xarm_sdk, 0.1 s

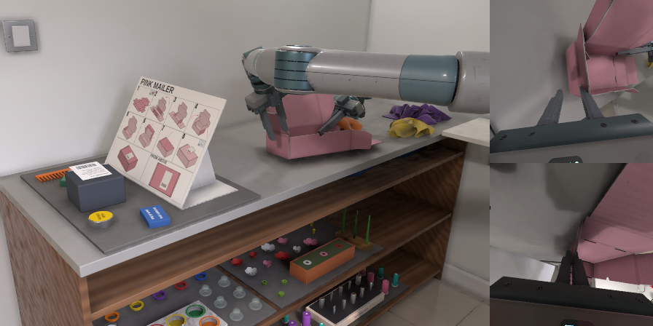R 739 -217 889, 29 78 -56, -93 37 3, 5. L 731 75 954, -2 -44 -90, -31 -85 42, 43. Base. Camera -77 1256 1381, 58 -73 -35, -78 -63 2
right.set_servo_cartesian([739.4, -216.6, 889.5, 176.9, 56.2, -114.0])
right.set_gripper_position(32)
left.set_servo_cartesian([730.5, 75.1, 953.9, 154.8, -6.6, -16.8])
left.set_gripper_position(283)
base.move(0.0, 0.0, 0.0)

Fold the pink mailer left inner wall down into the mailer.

right.set_servo_cartesian([744.5, -217.2, 885.0, 175.3, 56.0, -114.6])
right.set_gripper_position(6)
left.set_servo_cartesian([737.4, 77.5, 952.4, 154.3, -7.3, -16.6])
left.set_gripper_position(297)
base.move(-0.3, 0.0, -0.1)
